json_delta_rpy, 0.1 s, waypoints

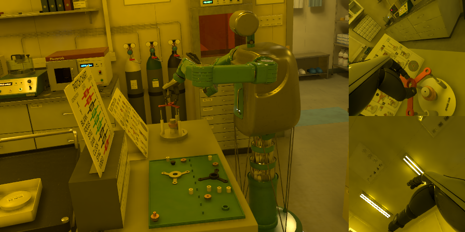R 377 -251 347, 93 0 36, -36 0 93, 96, tips 15 -12 123, 21 106 124, 4 106 125. L 484 -20 194, 1 1 -100, -90 43 -1, 14, tips 16 -27 124, 16 -68 125, 7 -45 63. Base. Camera 541 1762 702, -4 -95 -31, -99 6 -8

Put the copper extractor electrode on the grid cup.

{"right": {"position": {"x": -0.7, "y": 0.2, "z": -0.1}, "rotation": {"roll": 0.1, "pitch": -0.1, "yaw": -0.1}, "thumb": {"thumb_x": 0.0, "thumb_y": 0.1, "thumb_z": 0.0}, "index": {"index_x": 0.0, "index_y": -0.1, "index_z": 0.0}, "middle": {"middle_x": 0.0, "middle_y": -0.1, "middle_z": 0.0}}, "left": {"position": {"x": -1.5, "y": 0.5, "z": -3.5}, "rotation": {"roll": 0.7, "pitch": -0.1, "yaw": 0.5}, "grip": 0.00, "thumb": {"thumb_x": 1.8, "thumb_y": -16.0, "thumb_z": -4.8}, "index": {"index_x": 1.4, "index_y": 16.5, "index_z": -4.7}, "middle": {"middle_x": 0.0, "middle_y": -0.1, "middle_z": 0.0}}, "base": {"forward": 0.0, "left": 0.1, "turn_left": 0.0}}
